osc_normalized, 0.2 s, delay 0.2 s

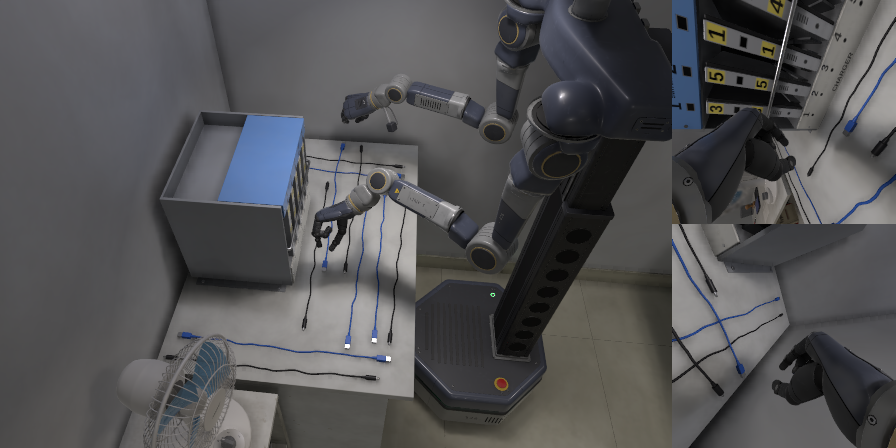R 501 -390 151, 17 -52 -84, 96 27 3, 9, tips 15 30 124, 15 63 126, 6 43 74, -9 40 66, -21 39 59. L 522 134 156, 15 53 -83, -97 24 -2, 8, tips 15 -30 124, 15 -63 125, 6 -44 74, -10 -40 66, -22 -39 60. Base. Camera 384 950 1234, 9 -63 -77, -99 -11 -2

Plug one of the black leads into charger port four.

[-0.065, -0.065, -0.073, -0.010, 0.000, -0.088, 0.82, 0.000, 0.000, 0.000, 0.000, 0.000, 0.000, 0.000, 0.000, 0.000, 0.000, 0.000, 0.000, 0.000, 0.000, 0.000, -0.098, -0.053, -0.075, 0.013, 0.000, 0.099, 0.81, 0.000, 0.000, 0.000, 0.000, 0.000, 0.000, 0.000, 0.000, 0.000, 0.000, 0.000, 0.000, 0.000, 0.000, 0.000, 0.000, 0.000, 0.000]
